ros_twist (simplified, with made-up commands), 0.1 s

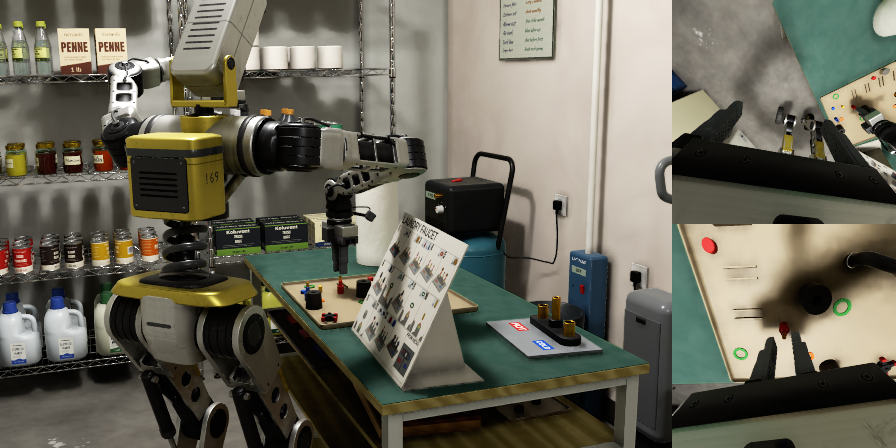R 448 -114 73, 0 0 -100, -58 -82 0, 22. L 511 264 409, 0 0 -100, 2 -100 0, 110. Base. Camera -1358 -988 581, 88 43 -19, 44 -90 -2

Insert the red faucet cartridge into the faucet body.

right_twist: {linear: {x: 0.001, y: 0.001, z: -0.051}, angular: {x: 0.00, y: 0.00, z: 0.00}}
right_gripper: {position: 0.022}
left_twist: {linear: {x: 0.000, y: 0.000, z: 0.000}, angular: {x: 0.00, y: 0.00, z: 0.00}}
left_gripper: {position: 0.110}
cmd_vel: {linear: {x: 0.000, y: 0.000}, angular: {z: 0.00}}
